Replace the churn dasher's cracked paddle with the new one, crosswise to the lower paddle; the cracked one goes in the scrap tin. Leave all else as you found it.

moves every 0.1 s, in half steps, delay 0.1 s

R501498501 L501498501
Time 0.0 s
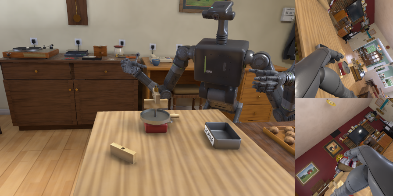C519 R486548527551483416417464457096t515488623i521606624m504606625r487607622l472604602e535616604 L613545457404493527528486595096t515512623i521394624m504394625r487393622l472396602e695609503

B502498501
B507491504
B514483508
B521475512
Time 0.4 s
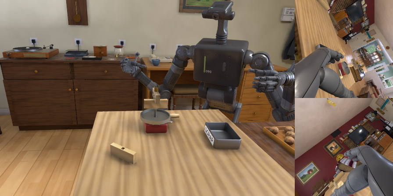C519 R484548525552483416418463457096t515488623i521606624m504606625r487607622l472604602e533616604 L612545456404492526527486595096t515512623i521394624m504394625r487393622l472396602e694609504

B528467516
B533461519
B537457521
B540453523
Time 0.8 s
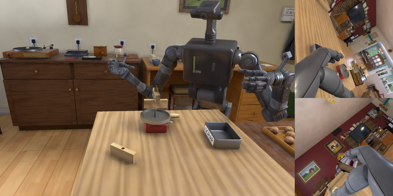C519 R466548515556483419420464453096t515488623i521606624m504606625r487607622l472604602e515616597 L597545453403493521522486597096t515512623i521394624m504394625r487393622l472396602e679609504

B542451524
B543451524
B542452524
B540454523
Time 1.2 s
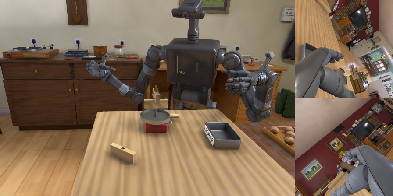C519 R443549500562483423423464447096t515488623i521606624m504606625r487607622l472604602e485616585 L578545447401493514515486598096t515512623i521394624m504394625r487393622l472396602e657609505

B538456522
B533461519
B528467516
B522474513
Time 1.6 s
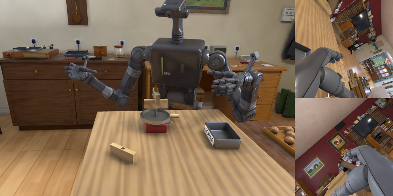C519 R426549486566483427427464442096t515488623i521606624m504606625r487607622l472604602e460616572 L564545441401493508509486599096t515512623i521394624m504394625r487393622l472396602e636609503

B515481509
B508490505
hold
hold
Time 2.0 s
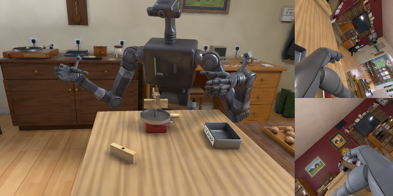C519 R417549479568483429429464440096t515488623i521606624m504606625r487607622l472604602e449616566 L556545438400493505506486599096t515512623i521394624m504394625r487393622l472396602e627609502

hold
hold
hold
hold
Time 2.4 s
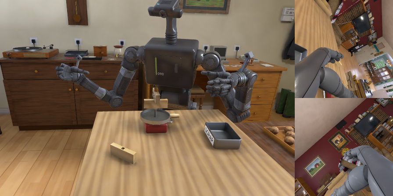C519 R418548479568483429428464440096t515488623i521606624m504606625r487607622l472604602e449616566 L557545438400493505506486599096t515512623i521394624m504394625r487393622l472396602e627609502

hold
hold
R501492502 L501492502e508492502
R502476503498500501500e499478506 L502476503498500501500e524468508
R502456506e499458510 L502458506e534442516
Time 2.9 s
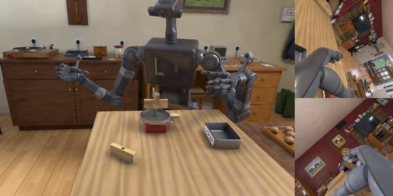C519 R418548479568483429428464440096t515488623i521606624m504606625r487607622l472604602e449616566 L557544438400492505506486599096t515512623i521394624m504394625r487393622l472396602e628609502

R502446506e498446511 L502448506e534428516
R502448503e498446511 L502448503e531428511
R501454497e498448508 L502454499e528432510
R498466497e504452507 L499466496e522440515
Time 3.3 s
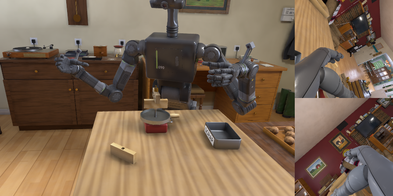C519 R418537480568483429429463441096t515488623i521606624m504606625r487607622l472604602e448605568 L557534439400492505506487599096t515512623i521394624m504394625r487393622l472396602e635595504

R498484497502500499500e512462507 L498484497502500499500e516452521
R499500498 L499498498e512474514
Le508492504
L501500497
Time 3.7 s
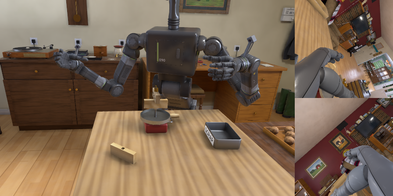C519 R418533479568483429429463440096t515488623i521606624m504606625r487607622l472604602e450597569 L557529439400493505506486599096t515512623i521394624m504394625r487393622l472396602e639585508

hold
R500496500
R514496493503498508500t500505501i500495501m500495500r500495500l500497502 L499500498491504494500t500495501i500505501m500505500r500505500l500503502
R542498477508490523500t500510501i500490501m500489500r500489500l500492504 L499504491475514483500t500490501i500510501m500511500r500511500l500508504
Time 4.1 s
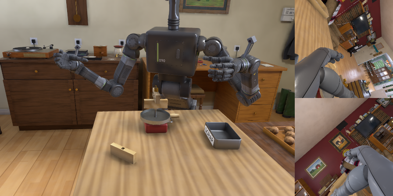C519 R418534479568483429428464440096t515488623i521606624m504606625r487607622l472604602e450598569 L557530438400492505506486599096t515512623i521394624m504394625r487393622l472396602e640585508

R570496461513484537500t500511501i500488501m500488500r500488500l500491504 L499506484460524471500t500489501i500512501m500512500r500512500l500509504
R588494449516482547500t500513500i500488500m500488500r500488500l501492504 L498508479450532464500t500487500i500512500m500512500r500512500l501508504e504472445
R596492446519480550500t500512500i500489500m500488500r500488500l501494503 L497506481444534463500t500488500i500511500m500512500r500512500l501506503
R601490446518478553500t500512500i500489500m500488500r500488500l500490502 L496504483440534460500t500488500i500511500m500512500r500512500l500510502
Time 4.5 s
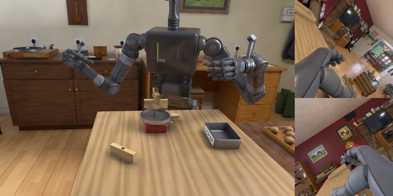C519 R431534472576507436445454430077t515501624i521592626m504593625r488593622l472595607e442594567 L557532436403514520522510597077t515499624i521408626m504407625r488407622l472405607e641580500

R602492447518478553500t500513500i500489500m500488500r500488500l500489502 L495506484440534460500t500488500i500511500m500512500r500512500l500510502
R603490446518478553500t500503500i500499500m500499500r500495500 L495506484442534459500t500495500i500501500m500501500r500505500l500508500
R603490446518480553500t501515498i500493499m500497499r500496500l500494500e446432414 L494506487443532461500t501483498i500507499m500503499r500504500l500506500
R605490448519480554500t500501500i500496500m500496500r500497500l500497500e461428394 L494506487441534462500t500499500i500504500m500504500r500503500l500502500
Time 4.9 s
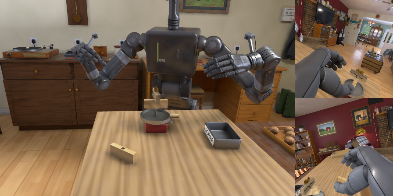C519 R454534460576545452478449417051t515515624i521580626m504580625r488579622l472583609e428582557 L556535433420552529552537577050t515486624i521420626m504420625r488421622l473417609e640571486

R605492448518480553500t500502500i500495500m500495500l500497500 L493506490440534460500t500496500m500503500l500503500
R606492447518478553500t500498500i500500501m500499500r500498500l500498500 L493506490443532461500t501483496i500511498m500508499
R609490447518478553500t501515498i500493499m500498500 L493508493443532461500t500502500i500499500m500501500
R609490447516478554500t499500500i500499500l500500499 L493508493441534462500i500497500
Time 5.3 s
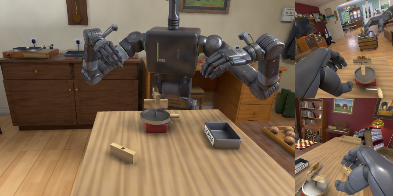C519 R475535449557577472511459409043t515518624i521576626m504577625r488576622l472579609e423566533 L556539429446583517580543542036t516476624i521427625m504424625r488423622l473421609e637562474

R611492446516478554500t499497501l500499500 L494508494444534463500t499512502
R612492448516478554500 L494508494448530465500
R602498455516480549500 L495508496456526469500
R576508467512484540500 L496506501466520477500
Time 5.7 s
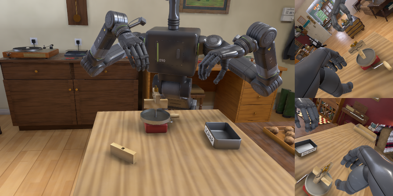C519 R497535438525596491538481409041t515519625i521574626m504575625r488576622l472578609e434545505 L555542426473596489596527504043t515482624i521424625m504424625r488423622l473421609e633555466

R549520480509488528500 L496502501477512487500
R525532491505492518500 L497500502489506495500
R511532498502496511500
L498496504500500500500
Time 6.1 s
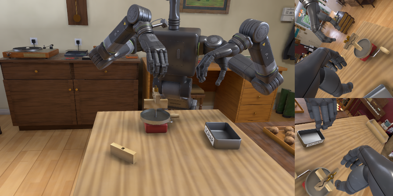C519 R509540432502600500549499413041t515519625i521575626m504575625r488576622l472577609e446536495 L555543425483595474598515490044t515482624i521424625m504424625r488423622l473421609e632553464

R501502502
hold
hold
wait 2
R498496504
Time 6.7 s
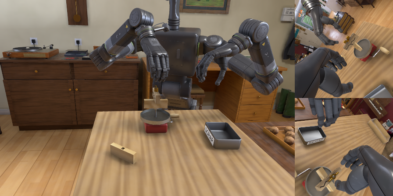C519 R509542432500600500550500413041t515519625i521575626m504575625r488576622l472577609e447537495 L555543425483595474598515490044t515482624i521424625m504424625r488423622l473421609e632553464

R499494506 L498496504
hold
L498496504
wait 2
R513508494
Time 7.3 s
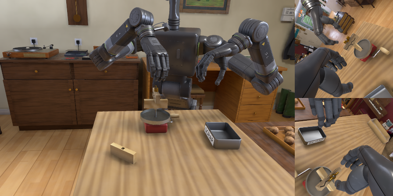C519 R509542432500600500550500413041t515519625i521575626m504575625r488576622l472577609e447537495 L555543425483595474598515490044t515482624i521424625m504424625r488423622l473421609e632553464

R528520484
R536528481
R534528482
R521532491
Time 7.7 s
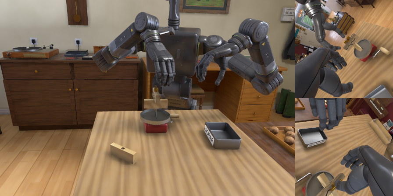C519 R515546429500600500550500413041t515519625i521575626m504575625r488576622l472577609e451538493 L555543425483595474598515490044t515482624i521424625m504424625r488423622l473421609e632553464

R504532499
R492520513
R485504522
R478498522
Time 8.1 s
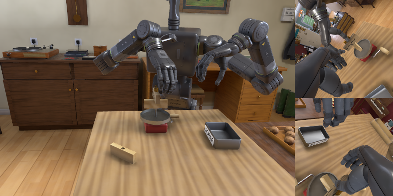C519 R516552429500600500550500413041t515519625i521575626m504575625r488576622l472577609e451542493 L555543425483595474598515490044t515482624i521424625m504424625r488423622l473421609e632553464

R474498515
R472498504
R472498497
R472498490t498497500
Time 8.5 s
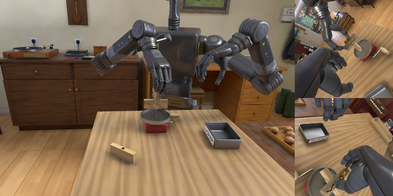C519 R511552431500600500550500413039t517521625i521575626m504575625r488576622l472577609e447543496 L555543425482595474598515490044t515482624i521424625m504424625r488423622l473421609e632553464

R476498482t497497500
R484496475t496498499
R494496473t495500499
R504496473
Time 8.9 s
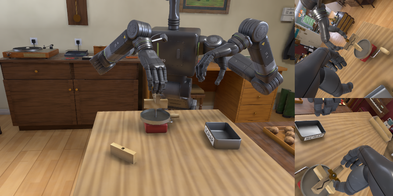C519 R507552428500600500549500413044t517516625i521575626m504575625r488576622l472577609e447542496 L555543425483595474598515490044t515482624i521424625m504424625r488423622l473421609e632553464

R512496478t497504500
R521498484
R525498491t500506500
R528496498t502506500
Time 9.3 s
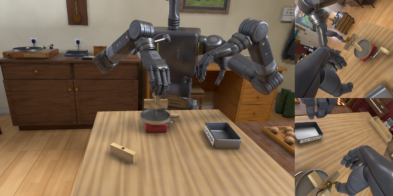C519 R509552422500600500549500413045t512515624i521575626m504575625r488576622l472577609e450540494 L555543425483595474598515490044t515482624i521424625m504424625r488423622l473421609e632553464

R528496506
R524496515t504505500
R520498523
R511498528t505502500
